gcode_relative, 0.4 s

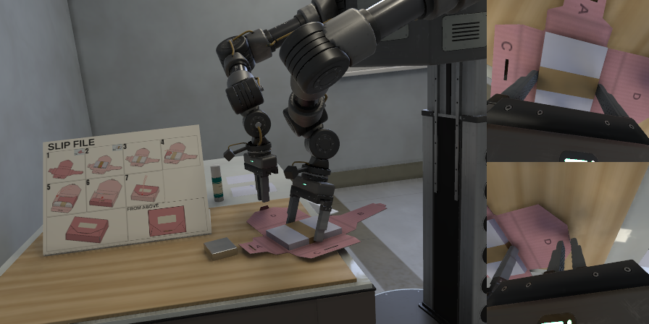R 441 -119 60, 0 0 -100, 19 -98 0, 13. L 401 69 27, 31 6 -95, 18 -98 0, 110. Base. Camera 755 966 432, -23 -94 -23, -96 26 -10

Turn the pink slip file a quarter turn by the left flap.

T1 G91 G1 X16.4 Y37.2 Z23.4 A0.9 B-4.3 C-0.1 S53.5
T2 G91 G1 X-0.4 Y1.3 Z35.5 A-3.3 B0.8 C-1.0 S110.0
